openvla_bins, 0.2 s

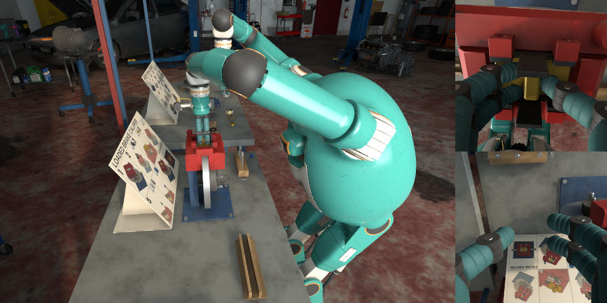R -15 -236 1049, 1 87 49, 11 49 -87, 30, tips 0 -24 146, 12 22 146, -12 22 146. L -80 -45 920, 3 88 47, -10 -47 88, 16, tips 0 17 145, 12 -15 147, -12 -15 147. Base. Camera 686, -1 -87 -49

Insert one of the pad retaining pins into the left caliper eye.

128 128 128 128 128 128 60 128 128 128 128 128 128 128 128 128 128 124 126 128 128 128 44 128 131 128 128 126 128 128 126 128 128 128 128
